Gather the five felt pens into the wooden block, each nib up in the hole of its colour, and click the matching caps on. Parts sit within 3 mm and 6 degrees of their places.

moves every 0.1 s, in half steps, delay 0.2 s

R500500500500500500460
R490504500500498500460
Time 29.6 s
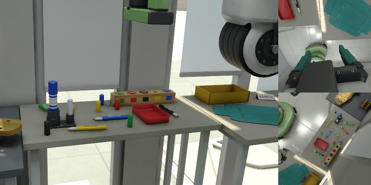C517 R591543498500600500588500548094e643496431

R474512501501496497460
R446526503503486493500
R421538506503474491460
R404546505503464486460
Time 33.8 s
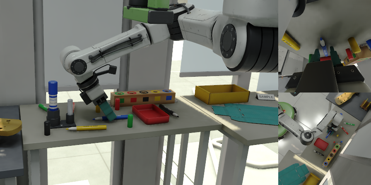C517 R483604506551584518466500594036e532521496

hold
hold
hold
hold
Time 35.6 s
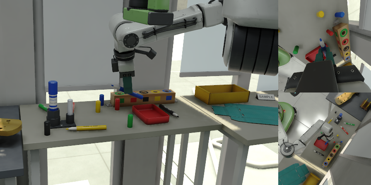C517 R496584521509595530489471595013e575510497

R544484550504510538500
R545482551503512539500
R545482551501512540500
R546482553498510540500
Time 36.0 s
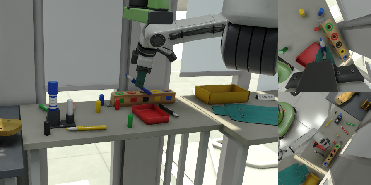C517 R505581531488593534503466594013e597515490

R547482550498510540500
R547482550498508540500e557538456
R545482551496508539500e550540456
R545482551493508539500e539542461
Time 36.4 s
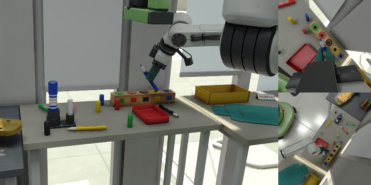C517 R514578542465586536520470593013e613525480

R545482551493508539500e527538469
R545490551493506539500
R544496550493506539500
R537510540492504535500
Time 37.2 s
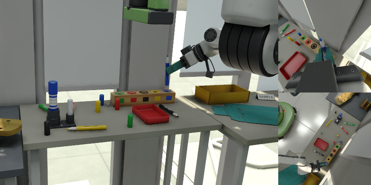C517 R532574561427559535540495592013e622544469

hold
hold
R502510499e502498499
R502520499498500501500
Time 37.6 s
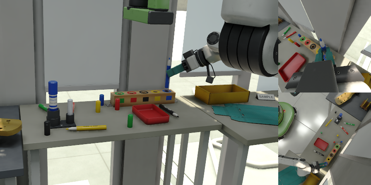C517 R534577563423554534541500591013e621548468

R502526499
R501528497
R501534497
R500538500
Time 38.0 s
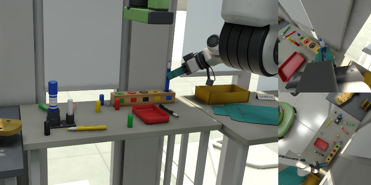C517 R534581563423554534541501591013e621549468

R500538500
R500532500500500500517e496510501
R500520500e500502500
R500506500
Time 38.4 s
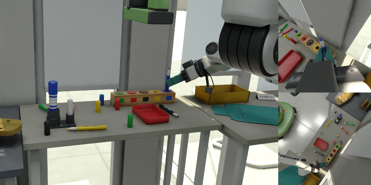C517 R534587563423554534541501591013e620554467

hold
hold
hold
hold
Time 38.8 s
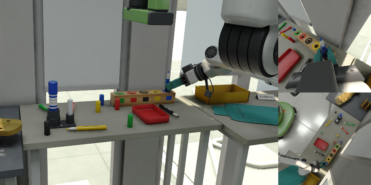C517 R534591563423554534541501591021e620554467

hold
R500500500
hold
hold
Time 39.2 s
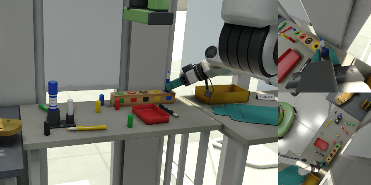C517 R534591563423554534541501591030e620554467

R512490489499502498500
R526482477497506495506
R527482462490516490500
R514492449484524484500
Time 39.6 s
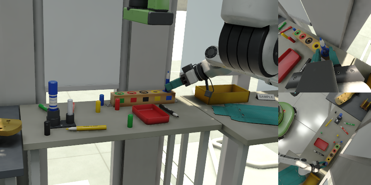C517 R535591562423555534541501591030e621554466

R501502441482530481500
R492508440482532481500
R487512439483534483500
R486512441484534484500
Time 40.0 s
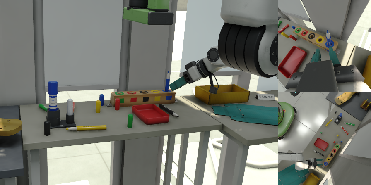C517 R538589552435565539555504584034e628546461

R487512443487534485500
R489514445489534484500
R489522452489534484500
R492528464491530487500
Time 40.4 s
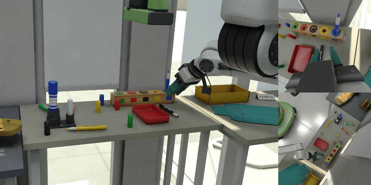C517 R536591541452576544572505570036e628549459

R495526479493522490500
R499520491495514493500
hold
R500502500500502500500
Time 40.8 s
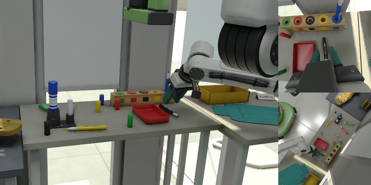C517 R534596532472583547586501550036e624555462

R500500500
hold
hold
R500512500
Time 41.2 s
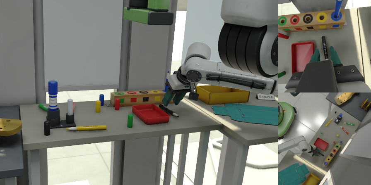C517 R534598532474584548588500548036e623555462

R500524500
R500530500
R500528500500500500464
R500520500
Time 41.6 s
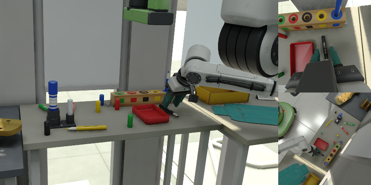C517 R534600532474584548588500548036e623557462

R500512500
hold
hold
hold
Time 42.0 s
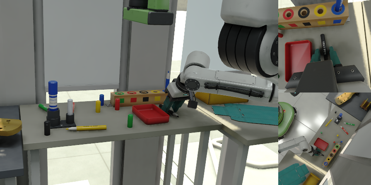C517 R534604532474584548588500548034e622560460

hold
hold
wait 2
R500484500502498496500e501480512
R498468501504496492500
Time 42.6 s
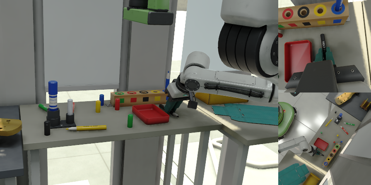C517 R534605532474584548588500548013e622560460

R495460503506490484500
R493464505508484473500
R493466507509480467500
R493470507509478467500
